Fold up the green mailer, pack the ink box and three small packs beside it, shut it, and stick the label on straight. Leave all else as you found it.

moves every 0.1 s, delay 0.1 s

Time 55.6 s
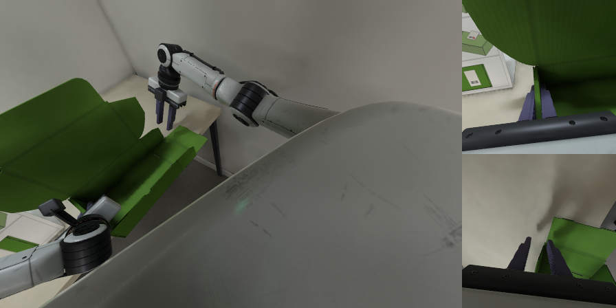C557 R427618363463591482584524451039e509562327 L388621281432561540550500586010e379542219 E463557

R490500495 L495504491 B499500494
R492500496501498500500 L495504492499498500500 B499500496
R493501496 L496504492
R494500498500499500500 L497504494
R496500498 L498504496500499500500
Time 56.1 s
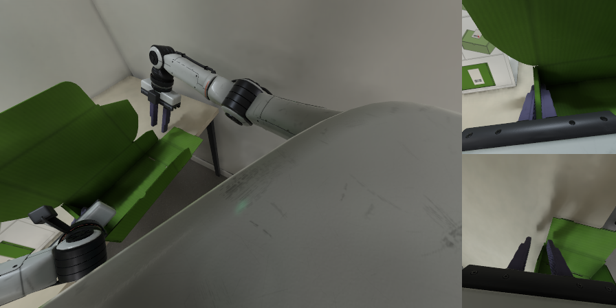C557 R422618360464591481586524454039e504558324 L386621277431562538548500588010e378542216 E463557

R498500499 L498504496
R499501500
R499500500
hold
hold
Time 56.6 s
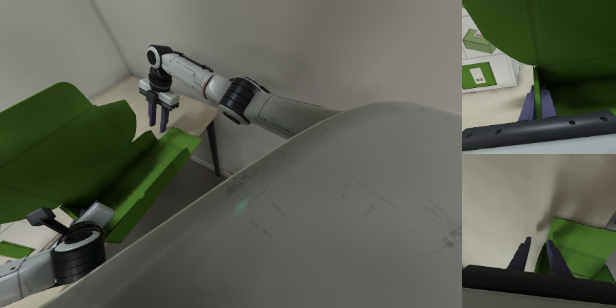C557 R421618359464591481586524454039e503558324 L386621276431562537547499588010e378542216 E463557

hold
R486501507506500507461 L500500500500500500500
R473501511510501513500
R470500501507500511500
R474500489502499506500
R485502479500500504500
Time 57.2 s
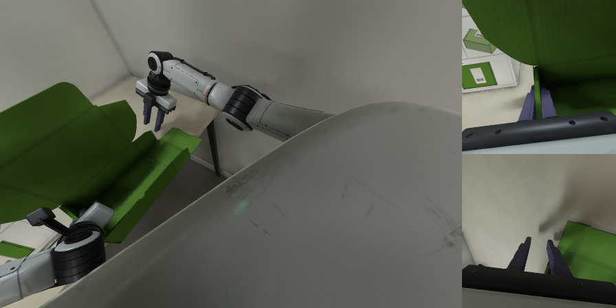C557 R413618361452587489581539457039e504562323 L386621276431562537547500588010e378542216 E463557

R498502473501500503500
R516502474501500502500
R529501479500500502500
R535501478498499501500
R533501471497498500500
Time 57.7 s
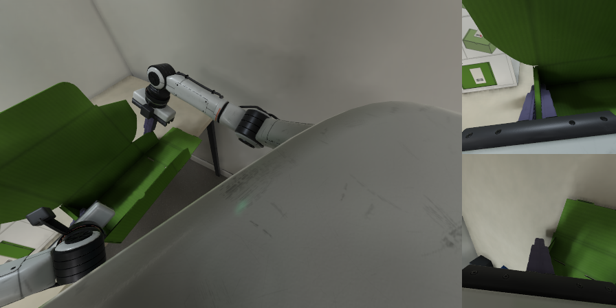C557 R415619349448585490579544458000e515577320 L386621276431562537547499588010e378542216 E463557

R524501463497498499500e527520494
R513501459497499500500
R499501459498499501500
R488501463500499502500
R478500469502500503500
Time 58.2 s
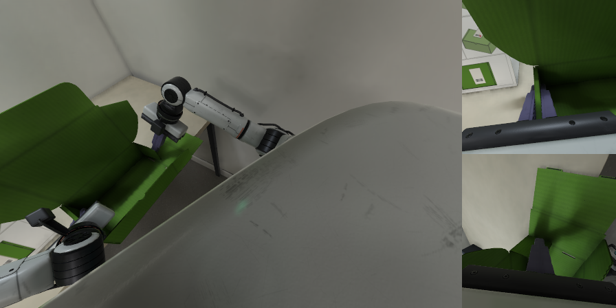C557 R424619328447583487579544458000e526590314 L386621276431562538548499588010e378542215 E463557

R471500475505501504500
R467500484506501504500
R466500493506502503500
R475500499
hold
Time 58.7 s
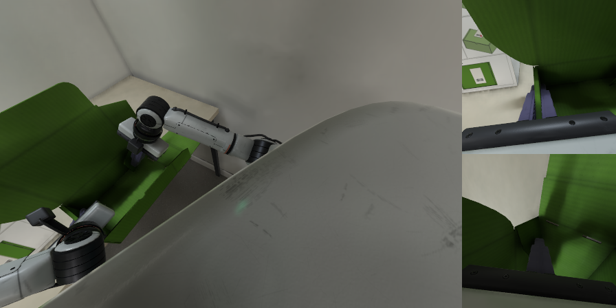C557 R410619319442581495576552460000e518590309 L386621276431562537547499588010e378542216 E463557

R499500501501500501500
hold
hold
R510500500498499500500
R524500501496498499500
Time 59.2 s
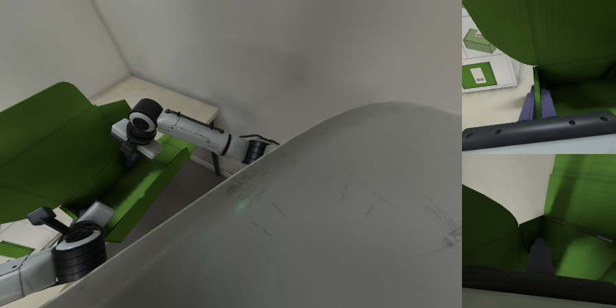C557 R408619319441581496575553461000e518590309 L386621276430562537546499589010e378542216 E463557

R532500507494498497500
R532500513494498496500
R528500520495498496500
R523501526496499496500e511491516
R524499529495500492500
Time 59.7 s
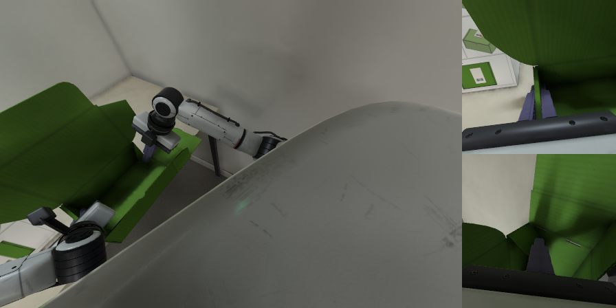C557 R422619324445583487579546459000e526591313 L386621276430562537547500588010e378542216 E463557

R531498528493500488500
R540497526494501485500
R548498524497501484500
R552499516500501486500
R553500506501501489500e530499510
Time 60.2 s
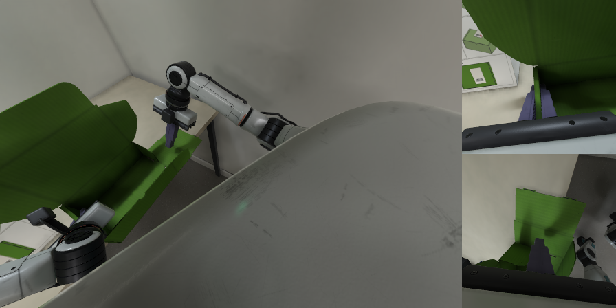C557 R444618340467592480586521455000e532583323 L386621276431562537547499588010e378542216 E463557

R549501493501501493500e541498510
R542501481500501496500e546496509
R525501470499500499500e531500501
R504503464497499500500e510507494
R485503475496499499500
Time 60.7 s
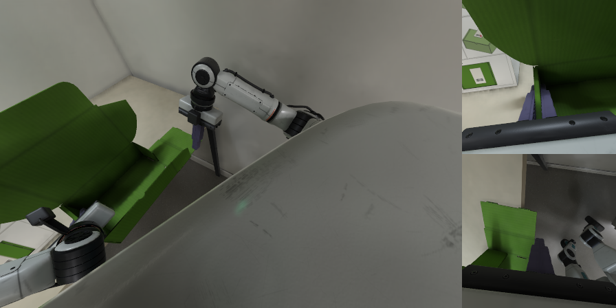C557 R464618333474595482587515453000e548582326 L386621276431562537547500588010e378542216 E463557

R472502493496499498500
R463501505494500497500
R458501508493500496500
R457500501494500496500
R458500490495500497500
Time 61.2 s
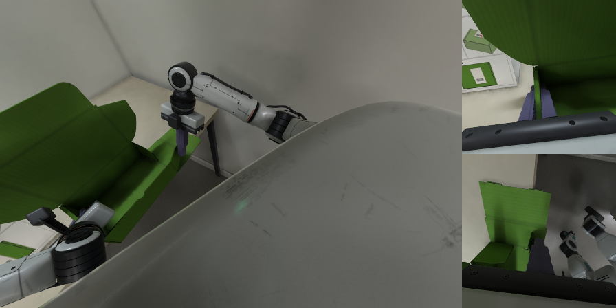C557 R447619329480593471588504453000e525577325 L386621276430561537546500589010e378542216 E463557

R465500479496500496500
R473500471497500494500
R484500466497501493500
R494500462497501492500
R505500463498500492500e495503494
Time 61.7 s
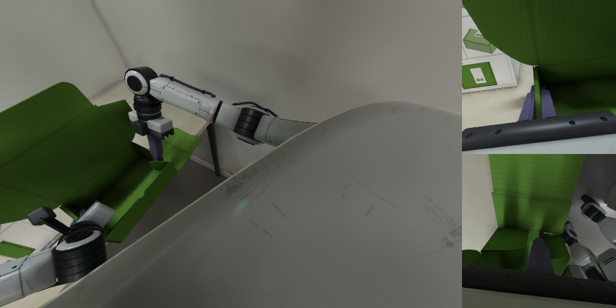C557 R433619315491593463588490453000e508574319 L386621276430562537547500588010e378542216 E463557

R514500467499499494500e507503503
R513500478500500496500e509502505
R506500491e504500503
R501500498499500500500
hold
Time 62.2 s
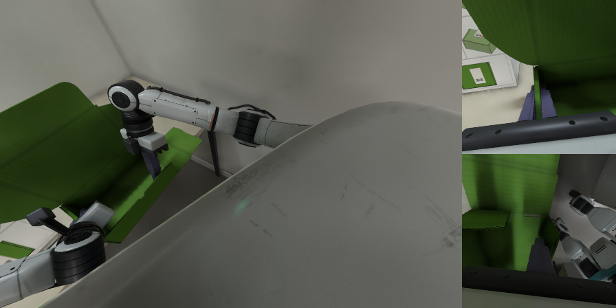C557 R437619303499593463587483453000e510574320 L386621276431562538547499588010e378542216 E463557

hold
R493500512500500502500e498490506
R486500525500501504500e497483510
R489500533501501506500
R496500535502500508500
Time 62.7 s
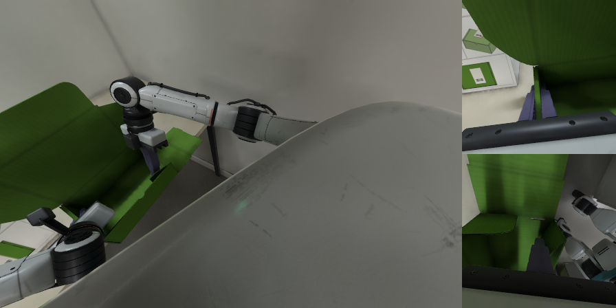C557 R434619308495593462587485453000e510570322 L386621276431562538547499588010e378542216 E463557

R506500536503500509500
R514498534504500508500
R521491529506500504500
R525484525508498500500
R526487521512491500500
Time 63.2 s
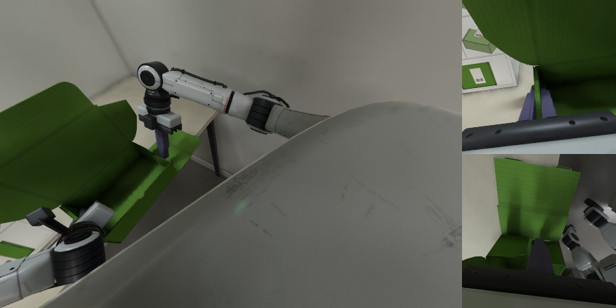C557 R440616328484594470588500453000e522569330 L386621276431562537547499588010e378542216 E463557

R524493519516483503500
R524499517519477504500
R523501516520474505500
R522502515520473505500e535496508
R521502515520474506500
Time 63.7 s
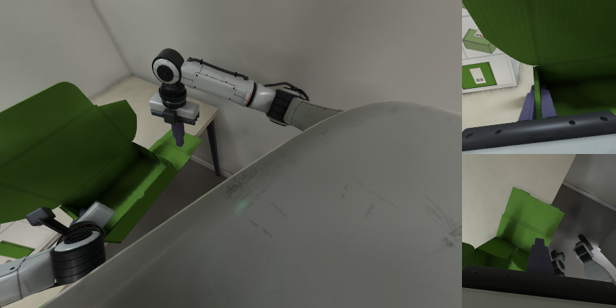C557 R452614337483598494598516487000e535568334 L386621276431562537547499588010e378542216 E463557

R521501515521474506500
R520500513519475505500
R512500507511485503500e524503498
R503500503504495501500
hold
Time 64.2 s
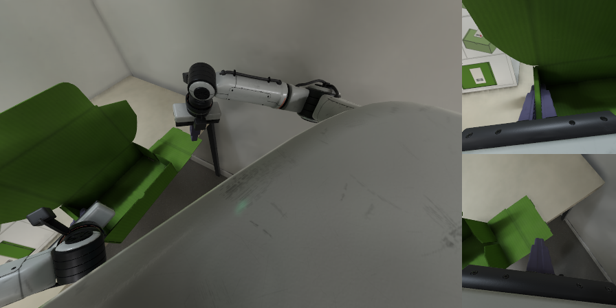C557 R461614344471594517591522535000e554568335 L386621276431562537547499588010e378542216 E463557

hold
R512514501511489502540
R524527503522478505540
R529531502526474506540
R525529501526474506540
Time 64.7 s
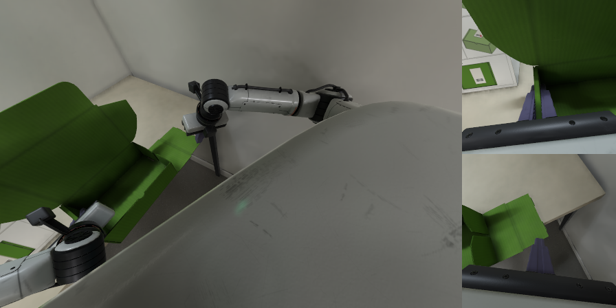C557 R467620345464589527583517553000e565569333 L386621276431562537547499588010e378542216 E463557

R516530501521479505540
R505531504514486503540
R491526509507493501500
R480516511
R480500511
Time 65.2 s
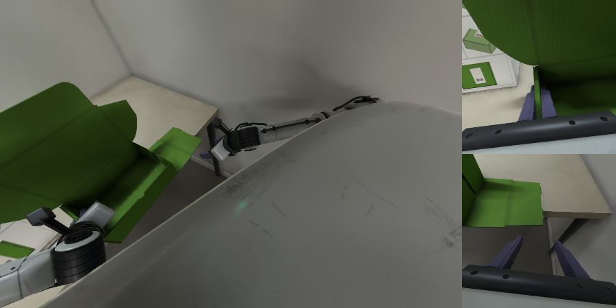C557 R471637347446575539559500581079e579572326 L386621276431562537547499588010e378542216 E463557

R485486509500500500500
R492476506e495490509
R497470502e500486509
R498468498
R495467495
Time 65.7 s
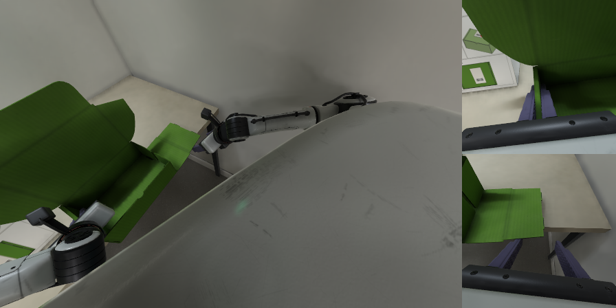C557 R465628351446575539559500581079e576569329 L386621276431562537547499589010e378542216 E463557

R491463491
R488460487500499501500
R486461483500498501500
R484463480500497500500
R482468477500497500500e475494510
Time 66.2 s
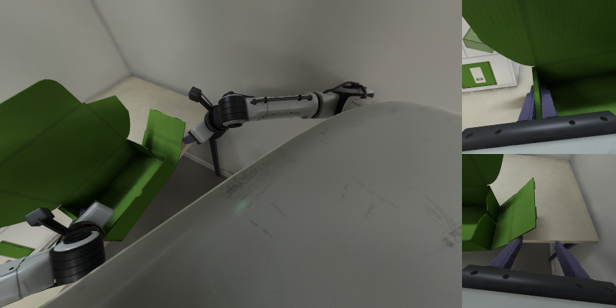C557 R460606344445574539557500582079e568565334 L386621276431562537546498589011e378542215 E463557

R481473475499496500500
R480479472499496500500 L500501500
R480484471500496501500
R479491472500495501500
R479499475500495500500
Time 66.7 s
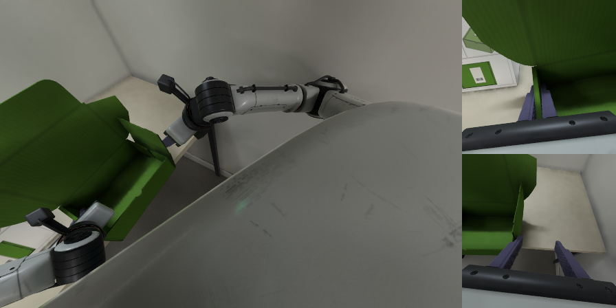C557 R451595331443574535552500585079e555565337 L386621276431562538547499588010e378542216 E463557

R478508479500497500500
R477514483
R476520490500499502500
R475524498
R474528506501500503500
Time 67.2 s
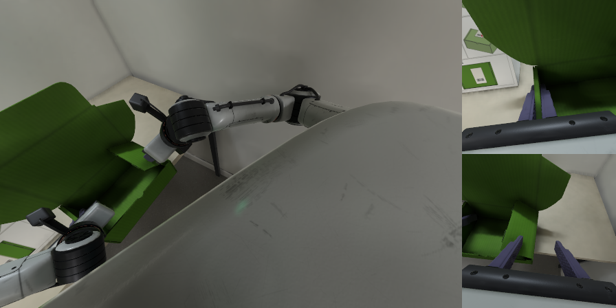C557 R439599321441574532547499588079e542570334 L385621276430561537546500589010e378542216 E463557

R473530512502500505500e495512493
R473531517504500506500e497512492
R473530520504501507500e496513491
R473529521504501506500
R475525522504500506500
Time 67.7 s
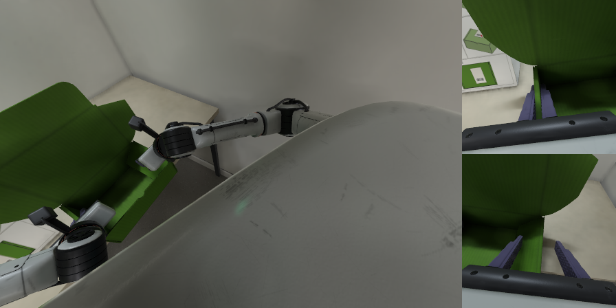C557 R424614327434567535547501588080e538576330 L386621276430561537546500589010e378542217 E463557

R484515516503500504500
hold
R500501502
hold
R500501502500501500460
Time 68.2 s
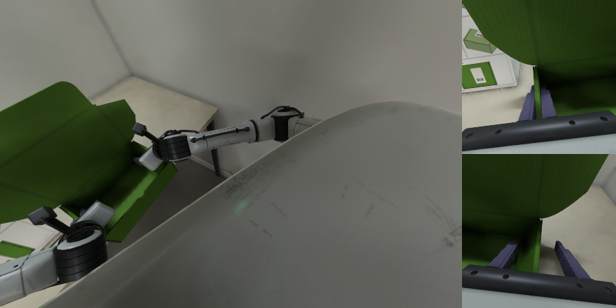C557 R416620332430562537547500588080e536579327 L386621276430561537546500589010e378542216 E463557

R497501502500500500460
R494500501501499500460
R496500501501499500460
R499500503500500500460
R502500505501501499466
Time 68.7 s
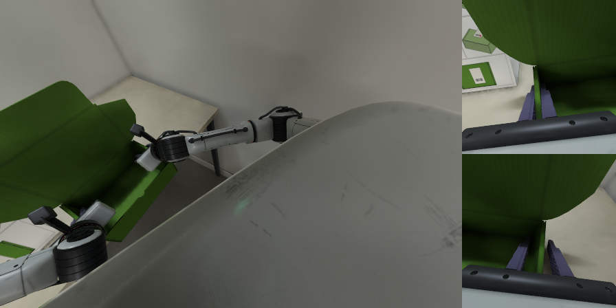C557 R415620331429561535545501589041e535579327 L386621277430561537546499589010e378542217 E463557

R502500505
hold
hold
hold
hold
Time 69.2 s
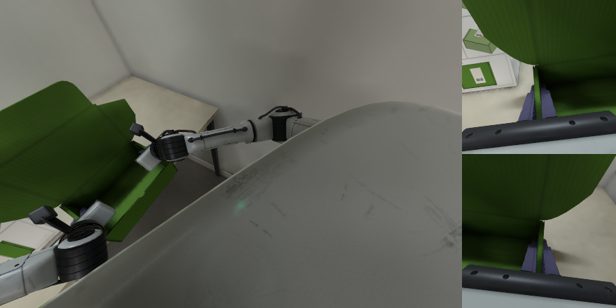C557 R415620332430562536546500589009e535579327 L386621277430561537546500589010e378542217 E463557

R501506503
R501512503
R501517503500500500500
R501521502
R502520502
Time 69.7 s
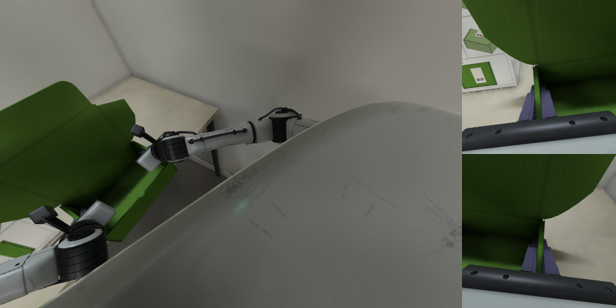C557 R414622332430561536546500589009e534580327 L386621277430561536546500589010e378542217 E463557

hold
hold
R502515503501501500506
hold
hold
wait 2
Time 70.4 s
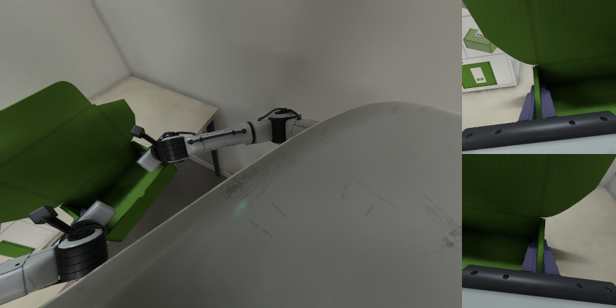C557 R414623332430562536546500589014e534580327 L386621277430561536546500589010e378542217 E463557

R500512502501500502500
hold
hold
R499512502
hold
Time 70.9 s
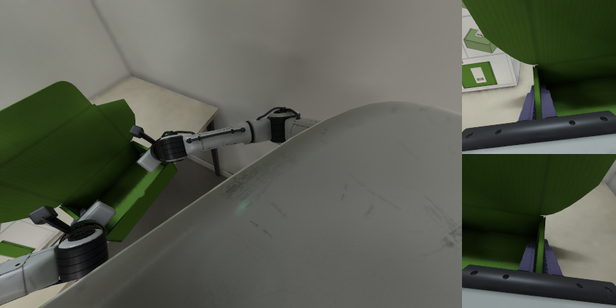C557 R415624332432564535546500589015e533580327 L386621277430561536546500589010e378542217 E463557

hold
hold
R498500501
R498491501
R497489500
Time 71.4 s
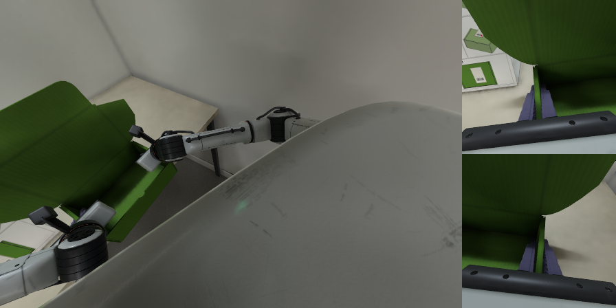C557 R415623332432565535546500589015e533579326 L386621276430561536546500589010e378542217 E463557

R499494499
hold
hold
R500500512500501501500e502495504 L499500513
R500500523 L498500525500501500500
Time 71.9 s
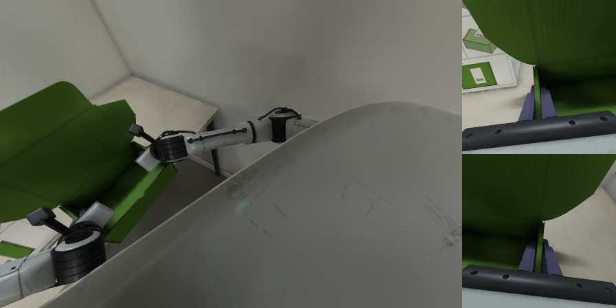C557 R415621334430562537547500588015e534579327 L385621278430561537547499588010e378542217 E463557

R500500528500501500500 L497500530500502500500
R500500527500501500500 L497500529500502500500
R500499527500502500500 L498500529500502500500
R501500528500502500500 L498500529500502500500
R501501528 L497500529
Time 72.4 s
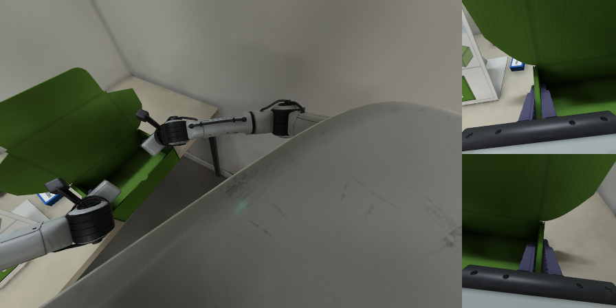C557 R414621347431562538549500587015e535576329 L384621293432561539550500587010e381541224 E463557

R501500527500502500500 L497500529501502500500
R500499527 L498500529
R500500525500501500500 L498500526500502500500
R500500516500501500500e499494503 L499500517
Re499496502
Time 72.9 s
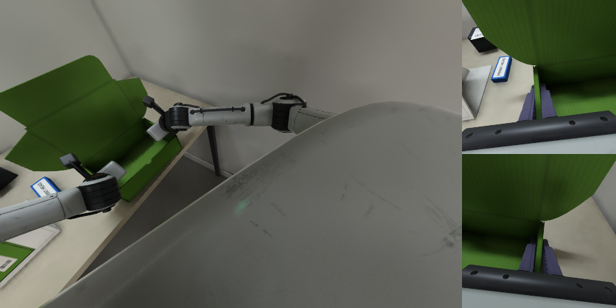C557 R415621361432562540551500586015e535573331 L383621308433562541552500585010e384541231 E463557

hold
hold
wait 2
R500501499
L500499500
hold
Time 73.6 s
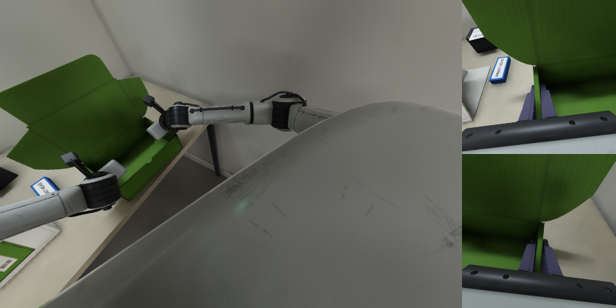C557 R415621362432562540551500586015e535572332 L383621308433561542552499585010e385541232 E463557

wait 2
R501500500500500500540 L500500500500500500540
R501500500500500500540 L500500500500500500540
R500500500500500500540 L500500500500500500540
R500500500500500500540 L500500500500500500540
R500500500500500500519 L500500500500500500540
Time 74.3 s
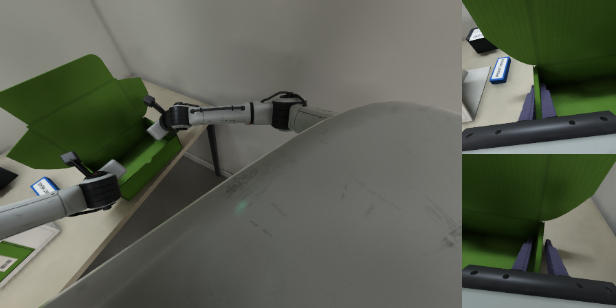C557 R415621362432562540551500586040e535572332 L383621308433561541552500585017e385541232 E463557

L500500500500500500521
hold
hold
hold
hold
R504488497500500499500 L504488497500500499500
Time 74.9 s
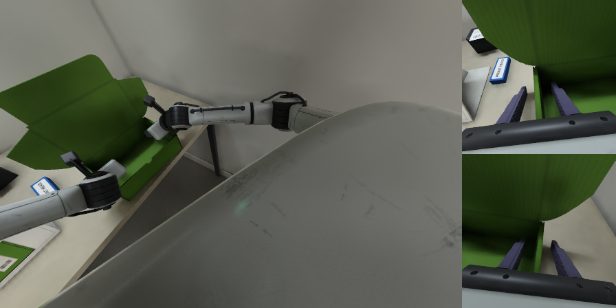C557 R415621362432562540551500586059e535572332 L383621308433561541552500585060e385541232 E463557

R510466493499500498500 L511466493499500498500
R522455487496500493500 L521455487496499493500
R534461479491501486500 L533461478491499486500
R543470472488501480500e504465515 L542469472487500481500
R548473469486500477500e499463513 L547472470485500478500
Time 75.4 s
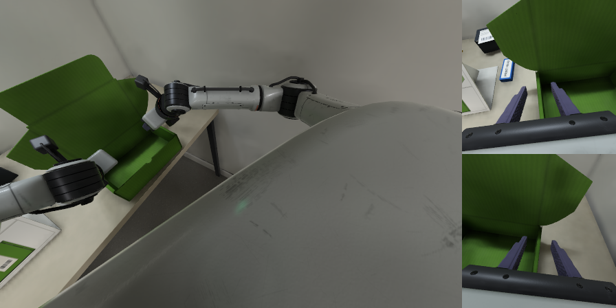C557 R424605356440571536552500585059e539563337 L392605302440571537552499585060e382531228 E463557

R539479475488500481500 L538479476488500482500
R519490487494500490500 L519490488494500491500
hold
hold
hold
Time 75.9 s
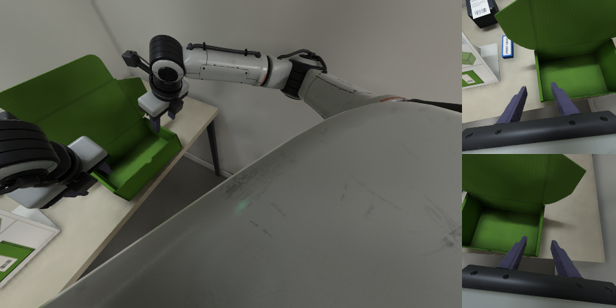C557 R439597346460588525552500585059e539552341 L407596293460588525552500585060e381524224 E463557

hold
hold
R500500501
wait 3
E506499
E525496
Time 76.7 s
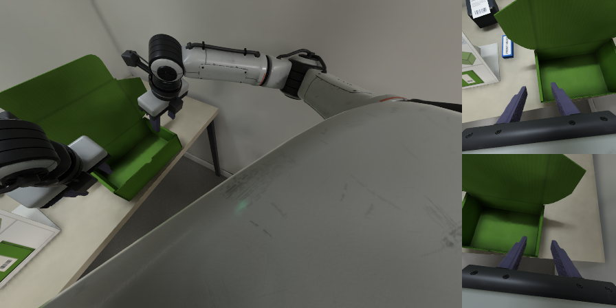C557 R439597346460588525552500585059e539552341 L407597293460588525552500585060e381524224 E463557

E553491
E585485
E614480
E637476
E652473
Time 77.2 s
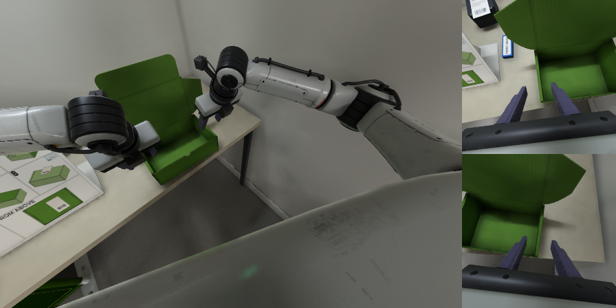C553 R496598359476588540585500553059e583554309 L443598326475588540585500553060e389525277 E490552

E658472
E654473
E641475
E620479
E591484
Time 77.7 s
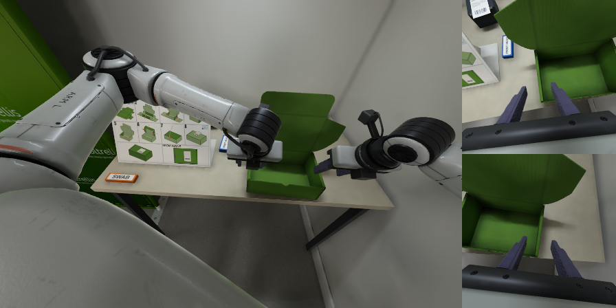C545 R582600325509588546598500481059e612556229 L521600337509588546598500481060e448528336 E533545

E558490
hold
hold
hold
hold
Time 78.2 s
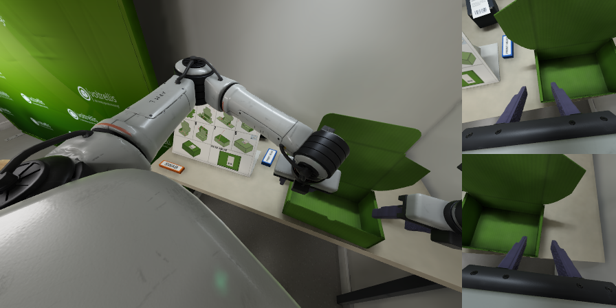C543 R604601299521588542590500456059e607557199 L547601326521588542590500456060e477529345 E548542

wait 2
R483485489498503506500
R466470477495506512500
R458465472490508511500
R455468473485508508500e498475526
R452470479481505505500e494459537
